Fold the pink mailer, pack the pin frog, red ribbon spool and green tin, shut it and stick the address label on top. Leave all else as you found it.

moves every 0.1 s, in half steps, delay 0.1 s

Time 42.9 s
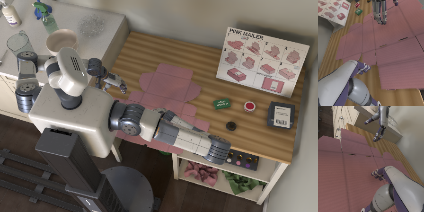C558 R473890463500600502452498588096t515488623i521606624m504606625r487607622l472604602e535806386 L411885513478598498403478492096t515512623i521394624m504394625r487393622l472396602e318813512

hold
hold
Lt517489503i501493497m500497500
Lt547461497i502480490m500484497r499492498l499498499
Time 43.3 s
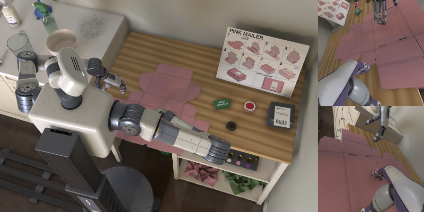C558 R473890463499600502452498588096t515488623i521606624m504606625r487607622l472604602e535806386 L411885513478597498403478492096t515512623i521394624m504394625r487393622l472396602e318813512

Lt558432479i504471482m500471491r498479491l496494496
Lt536414459i505470476m500463482r497474486l492488490
Lt495421455m500471481r496474481l491486488
Lt478449469l492487487
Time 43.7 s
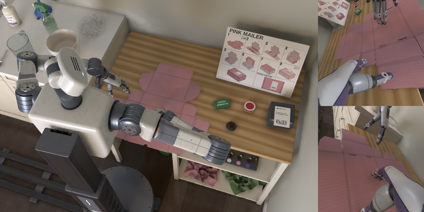C558 R473890463499600502452498588096t515488623i521606624m504606625r487607622l472604602e535806386 L411885513478597498403478492076t572462613i524371611m504370620r486378616l469392600e318813512

Lt482479488m500494493r498491491
Lt490494498r499496496
Ll499498497
Re494508491 Lr500499499l500500499
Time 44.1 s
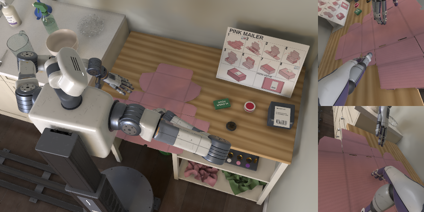C558 R473890463499600502452498588096t515488623i521606624m504606625r487607622l472604602e535806386 L411885513478597498403478492028t558397574i526360601m504347602r482356599l460378587e318813512

Re487518478
Re479528470 Ll500500499
Re474534465 Ll500500499
Re469538462
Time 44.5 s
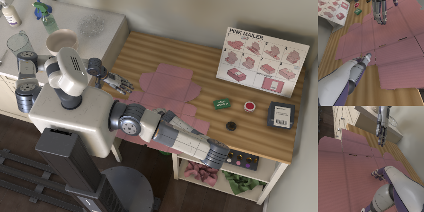C558 R473890463499600502452498588096t515488623i521606624m504606625r487607622l472604602e533810382 L411885513478597498403478492028t556396574i526360601m504347602r482355598l461380589e318813512

Re462542459 Ll499497496
Re457544456 Ll499496496
R500502500e450550460
Re442554460 Li500497496l500500499
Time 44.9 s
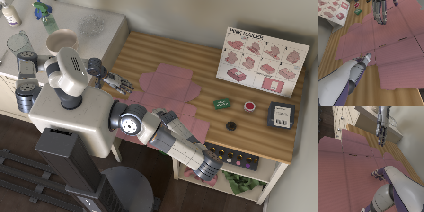C558 R473890463499600502452498588096t515488623i521606624m504606625r487607622l472604602e525818374 L411885513478597498403478492028t556396574i526360601m504347602r482355598l461380589e318813512

Re434556461 Ll500499499
Re427558465 Ll500498497
Re420560471
Re413560476
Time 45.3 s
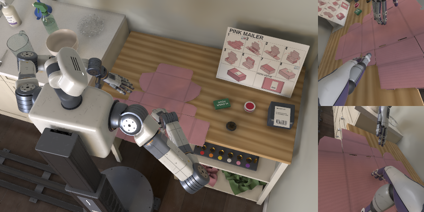C558 R473891463499600501452498588096t515488623i521606624m504606625r487607622l472604602e511830365 L411885513478597498403478492028t556396574i526360601m504347602r482355598l460378587e318813512

Re406560484 Ll500501501
Re408554492 Ll499498497
Re442532499
hold
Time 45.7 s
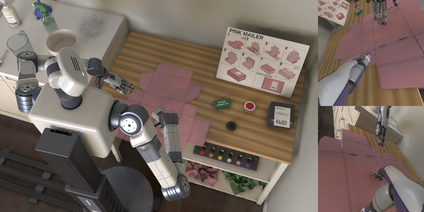C558 R473891463499600502452498588096t515488623i521606624m504606625r487607622l472604602e492843361 L411885513478597498403478492028t556396574i526360601m504347602r482355598l461380589e318813512

hold
R502506500 L476516522500516500500
R502510500 L454532541500528500500l500498497
R500516500 L458538540500524500500
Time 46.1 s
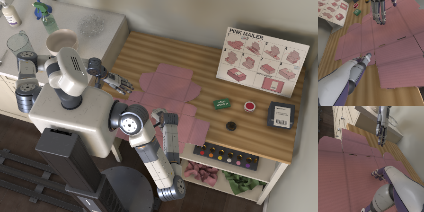C558 R473891463499600502452498588096t515488623i521606624m504606625r487607622l472604602e490844361 L411885514478597498403478493028t556396574i526360601m504347602r482355598l460379588e317812511

R498520500502500500500 L477536528500516500500
R500516498508500498500 L495526515
R501510496515500495500 L503514505
R499504494521500491500 L504506499
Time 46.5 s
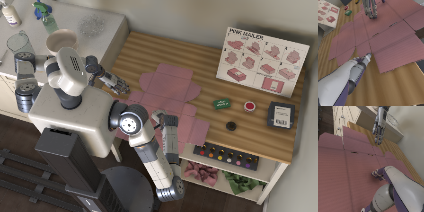C558 R473895463500600504452496588096t515488623i521606624m504606625r487607622l472604602e488844360 L404893522478597502403477509028t556396574i526360601m504347602r482355598l461379588e316813510

R498502492523500491500e471482461 L502504500
R498502492525500492500e473478463 L502502500
R499502494523500493500 L506502499
R499504494517500494500 L517500494
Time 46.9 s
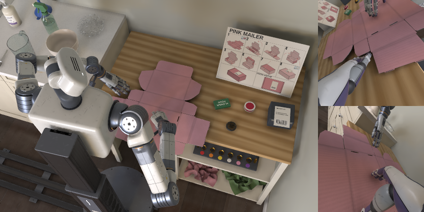C558 R473895462506598520452485586096t515488623i521606624m504606625r487607622l472604602e483840353 L404894522478597502403478509028t556396574i526360601m504347602r482355598l461379588e317814511

R499504496511500495500 L526500490
R500504500502500500500 L532500489
R501504504495500503500 L531500491m501501501
R501504506485500507500t501500500 L521498493
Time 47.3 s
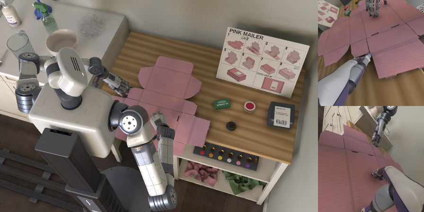C558 R473895462509596528451480585096t515488623i521606624m504606625r487607622l472604602e481838350 L408894520478597502403477509028t556396574i526360601m504347602r482355598l461379588e320815511

R503506505477500509500 Lm501500501
R504508507474500510500 L504496499m501500500
R504510507474500510500 Lm501498499
R503512505472500510500 L502496502m501498497
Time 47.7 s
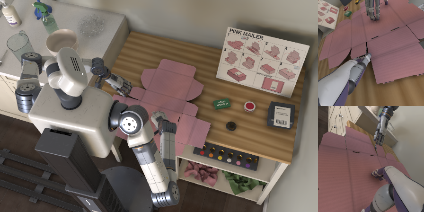C558 R473895463504599514452490587096t515487623i521606624m504606625r487607622l472604602e484842355 L412894519477597502403477509027t556396574i526360601m504348604r482355598l461379588e323816512

R503514505474500510500 L502496502
R503516503483500506500t502502501
Rt501502501 Lm500499499
Rt500501500m499502502 Li501496495m500500499
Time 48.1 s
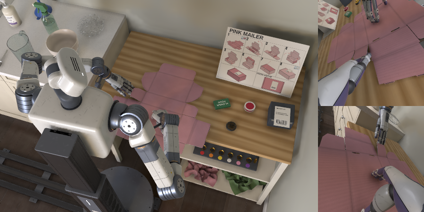C558 R473895464497600500452499588096t516487623i521606624m505605624r487607622l472604602e490845363 L412893519477597502403477509026t556396574i526360601m505349605r482355598l461379588e323815512

Rt499500500 Lm500498498
hold
Rm499503502 Lm499498497
Lm499497496
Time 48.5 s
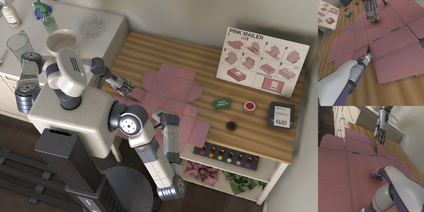C558 R473895464497600501452498588096t515487623i521606624m504605624r487607622l472604602e490845362 L412893519478597502403477509027t556396574i527359600m505348605r482355598l461379588e323815512

Rm499504502 L502500502500500498500i500498497m499496495
R502518498 L506496499499500488500i500497496m500497496
L513490495497500478500
Rm498505501 L528482490497502476500
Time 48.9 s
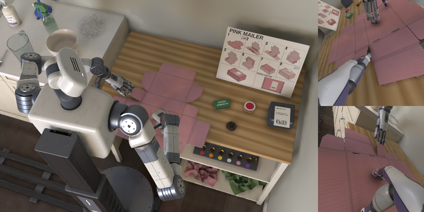C558 R473895464497600501452498588096t515488623i521606624m504605625r487607622l472604602e489845362 L412893518481598502402481509028t556396574i526359600m504348604r482355598l461379588e321816511

L544478486497502478500m501497496e502502500
L556486483498500480500m500497496
Rm499506501 L560498483498500482500i501497495m500498497
L560514483499500486500
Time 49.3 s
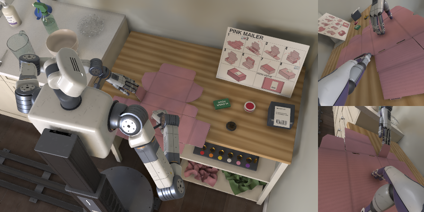C558 R473895464497600501452498588096t515488623i521606624m504605626r487607622l472604602e489845362 L419889516496600501401496510027t556396574i526359600m505350606r482355598l461379588e321817511

L556524483498500490500m500496495
Rm499506500 L548530485i500498497
Rm499507500 L539536489m500495494
L527538494m500495494
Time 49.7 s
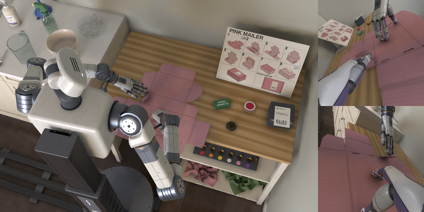C558 R473895463497600501452497588096t515488623i521606624m504605626r487607622l472604602e489845362 L432892511505600499401505510026t556396574i526359600m504350607r482355598l461379588e329823510

Rm499507499 L518536496m500495493
L510524500i501497496m500496493
Rm499507499 L501508504m500496493
L489484507m500496493
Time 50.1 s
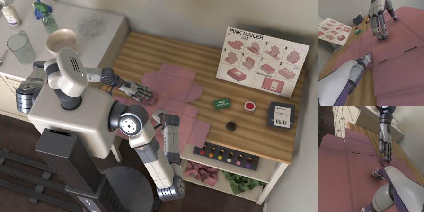C558 R473895463497600501452498588096t515488623i521606624m504606625r487607622l472604602e489845362 L437899510505600499401505510028t556396574i526359601m504347603r482355598l461379588e333827509

L478464511500500500500m500496492l500501501
L473454518499502494500m500496492l499498497
Rm499507500 L474454522497504488500m500498495
L475460526496508482500m500502503
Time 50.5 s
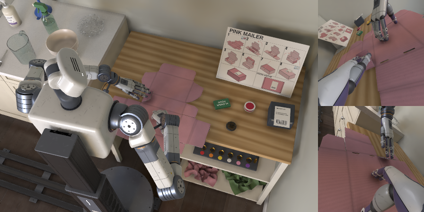C558 R473895463497600501452498588096t515488623i521606624m504606625r487607622l472604602e490845362 L434894511506600500401506510030t556396574i527359600m504344598r482355598l461380589e328824509

L479464527497512478500m500504507e460480497
L490478521498508484500m500505507e477488499
L498494511m500502503
Rm498508500
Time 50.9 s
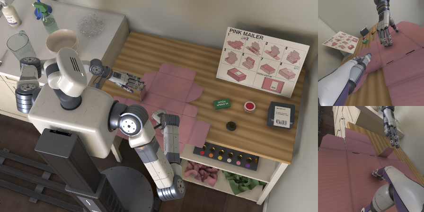C558 R473895463497600501452498588096t515488623i521606624m504606625r487607622l472604602e490845362 L429885516520598498403520516028t556396574i527359600m504346601r482355598l460379588e320820509

Ll500498497
hold
hold
hold
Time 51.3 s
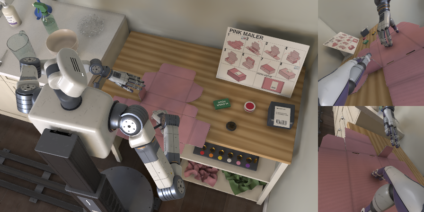C558 R473895463497600501452498588096t515488623i521606624m504606625r487607622l472604602e490845362 L429885516520598497403521516028t556396574i527359600m504346601r482355598l461380588e320820509

Rt501500500
Rm499508501 L501504504
hold
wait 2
R500506500 L456500495498506502500
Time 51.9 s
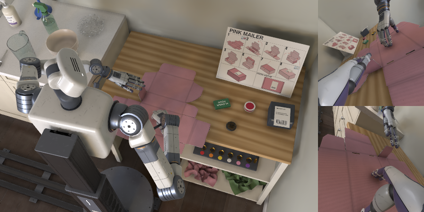C558 R473895463497600501452498588096t516488623i521606624m504608626r487607622l472604602e490845362 L429885516520598497403521516028t556396574i527359600m504346601r482355598l461380588e320820509

R500494500489498498500m499506499 L413498487499512504500
R499484506491494498500t499500500m500503499e515506519 L400500475501512504500
R496478511496488499500m501496499e522504524 L412502464501508504500
R498484517500478500500m501494500e536500533 L429506450500500502500
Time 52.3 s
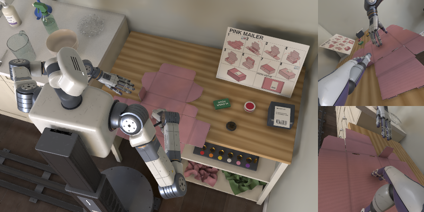C558 R473893464497600497450501586096t515488623i521606624m503613625r487607622l472604602e491845364 L413885512518598496404518523028t556396574i527359600m504346601r482355598l461380588e308817504

R498494521502468500500m501494500e544500541 L448512442500494502500
R498498527502464500500 L457518438498490502500
R494498530502462500500 L461518435498488500500
R494498530502462502500 L460516433500486500500
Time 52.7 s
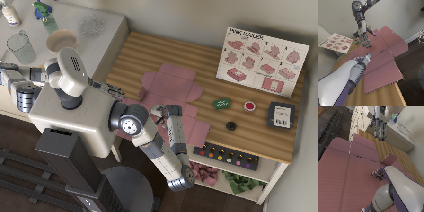C558 R472891469498600498431500572096t515488623i521606624m504607625r487607622l472604602e500846372 L401888499517599497403517518028t556396574i527359600m504346601r482355598l461380588e296815497

R494498530504464501500 L460516429500486500500
R495500526504466501500 L461518427500488498500
R497500523502470502500 L461520427500490498500
R498500519502478500500 L462524420500490498500
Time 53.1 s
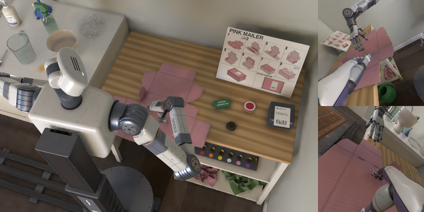C558 R471891474498600500416499554096t515488623i521606624m504606625r487607622l472604602e507846384 L394891486518598499402518509028t556396574i527359600m504346601r482355598l461380588e287816486

R498502511502486500500 L461530417499490496500
R499504504500492500500 L462536410501492494500
R498504500 L466542413501492494500
R498506500 L480560427500494490500
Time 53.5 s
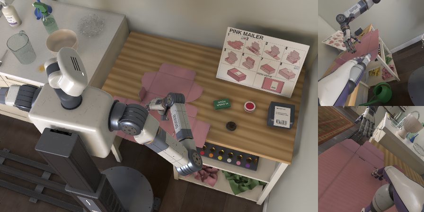C558 R471891477498600501410498543096t515488623i521606624m504606625r487607622l472604602e509846390 L385898466521598500402521502028t556396574i527359600m504346601r482355598l461380588e279818471

R500506500 L496576448501496487500
R500506502 L509594465501498485500
R500506500 L515596476500500484500
R500504500 L513562487
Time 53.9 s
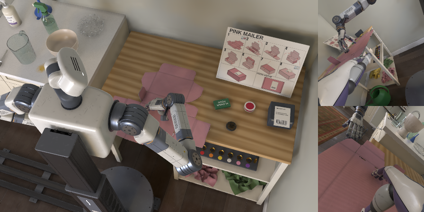C558 R471892477498600501410498543096t515488623i521606624m504606625r487607622l472604602e509847390 L384912456529596501404529499028t556396574i527359600m504346601r482355598l461380588e279828457

L505522497499500496500
hold
hold
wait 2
L500498498
